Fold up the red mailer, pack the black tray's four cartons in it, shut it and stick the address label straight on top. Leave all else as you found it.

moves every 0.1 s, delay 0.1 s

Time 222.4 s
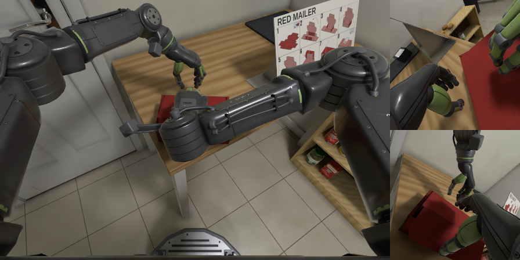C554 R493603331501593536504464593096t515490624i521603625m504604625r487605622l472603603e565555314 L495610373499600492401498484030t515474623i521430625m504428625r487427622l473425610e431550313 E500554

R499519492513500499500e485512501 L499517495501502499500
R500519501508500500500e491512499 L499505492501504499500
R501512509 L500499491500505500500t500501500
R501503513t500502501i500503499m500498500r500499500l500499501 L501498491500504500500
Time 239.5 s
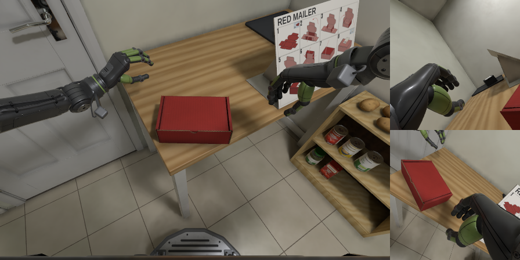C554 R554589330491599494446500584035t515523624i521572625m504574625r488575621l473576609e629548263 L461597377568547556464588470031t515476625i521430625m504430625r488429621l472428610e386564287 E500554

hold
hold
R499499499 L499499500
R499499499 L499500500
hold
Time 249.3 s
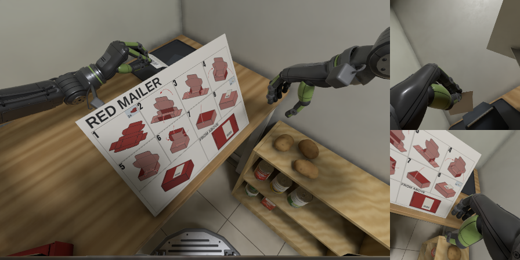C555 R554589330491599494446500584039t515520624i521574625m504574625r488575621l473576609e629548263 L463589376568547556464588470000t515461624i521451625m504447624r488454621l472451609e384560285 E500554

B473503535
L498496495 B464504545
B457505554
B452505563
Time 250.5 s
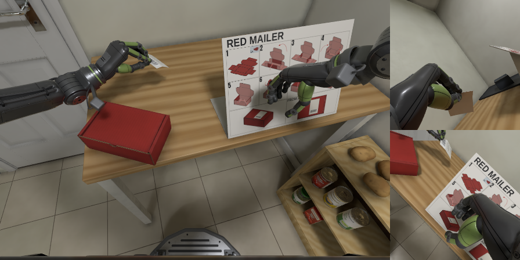C554 R554589331491599494446500584039t515520624i521574625m504574625r488575621l473576609e631548264 L463588377568547556464588470000t515461624i521451625m504447624r488454621l472451609e386560291 E500554

B462504550
Lt504488496 B470503540
B478503529
B488502517
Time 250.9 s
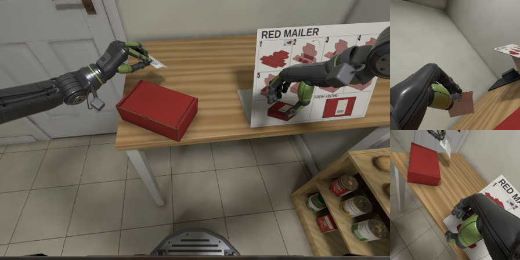C554 R554589331491599495446500584039t515520624i521574625m504574625r488575621l473576609e630548265 L463588377568547556464588470000t515461624i521451625m504447624r488454621l472451609e385560289 E500554

hold
hold
hold
hold
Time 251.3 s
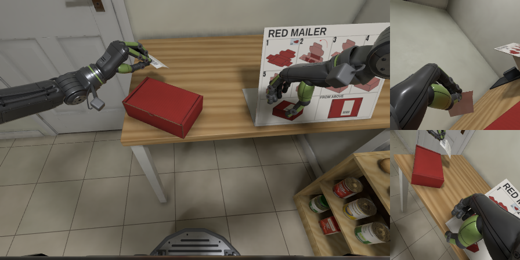C554 R554589331491599494446500584039t515520624i521574625m504574625r488575621l473576609e629548263 L463588376568547556464588470000t515461624i521451625m504448624r488454621l472451609e384560285 E500554

hold
R484501504500500499500 L506499483498499494500
R469505514500500498500 L513502471495498488500
R463508518499499497500 L514507468493497486500
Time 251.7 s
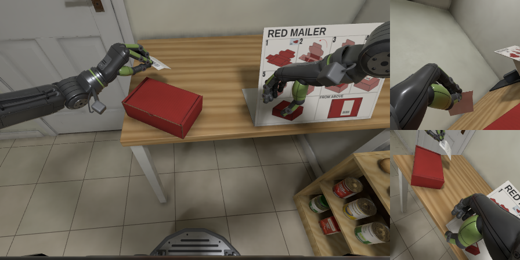C554 R549590333492600494446500584039t515520624i521574625m504574625r488575621l473576609e628548267 L465588372570544556470590468000t515461624i521451625m504448624r488454621l472451609e383561284 E500554

R464508517499499497500 L513507470494497486500
R465507516500500497500 L513509471495498487500
R465506515501500497500e472496535 L513511473495499489500e500513494
R465506516500500497500e470496533 L510515478496499492500e502512497
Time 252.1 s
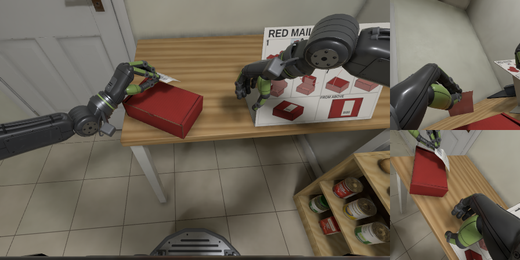C554 R534594340497600493445504584039t515520624i521574625m504574625r488575621l473576609e618547284 L471592359576534555489590458000t515461624i521451625m504448624r488454621l472451609e381570277 E500554

R465506517500499497500e468498531 L506519483498500494500e503512499
R465507516500499498500e466500529 L501521488
R465507516500500498500e466500526 L498519491
R465507515500500497500 L497517493
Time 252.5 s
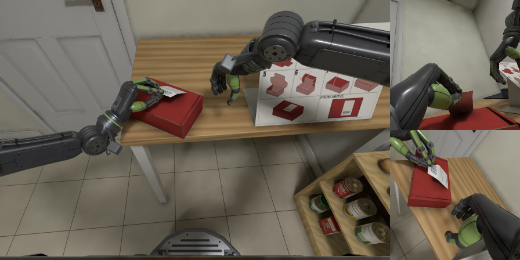C554 R519597348501600492444507583039t515520624i521574625m504574625r488575621l473576609e604546298 L473600353578530555496590456000t515461624i521451625m504448624r488454621l472451609e382575276 E500554

R465507515 L498515493
R466506516500500498500 L498512493
R469505515500500498500 L498509493
R481503508 L498505495
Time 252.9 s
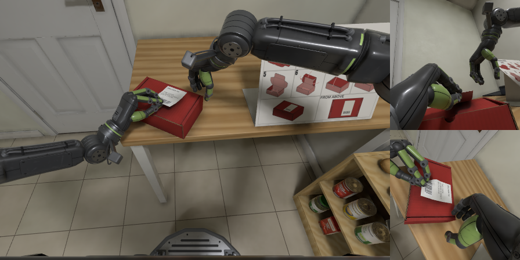C554 R503600355505599491445510583039t515520624i521574625m504574625r488575621l473576609e587547308 L472607350578530554496590456000t515461624i521451625m504448624r488454621l472451609e382578275 E500554

R494501502
R501499499
hold
hold
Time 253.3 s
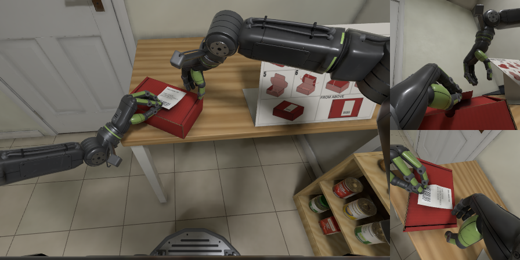C554 R500601357506599491445510583039t515520624i521574625m504574625r488575621l473576609e582547310 L471608349578530554496590456000t515461624i521451625m504447624r488454621l472451609e382578274 E500554

hold
L501498500
R502498499
L502499500
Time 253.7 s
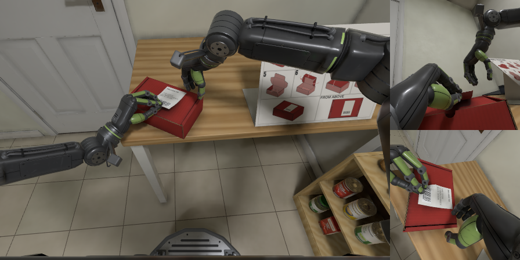C554 R500601357506599491445510583039t515520624i521574625m504574625r488575621l473576609e582547310 L471608349578530554496590456000t515461624i521451625m504447624r488454621l472451609e382578275 E500554

hold
hold
hold
R482503508
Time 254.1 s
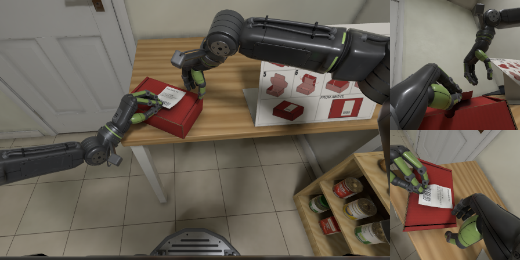C554 R500601357505599492445510583039t515520624i521574625m504574625r488575621l473576609e582547310 L472608349578530554496590456000t515461624i521451625m504447624r488454621l472451609e382578275 E500554

R464508515e459503512
R460515513500499499500
R468518508
R483516503
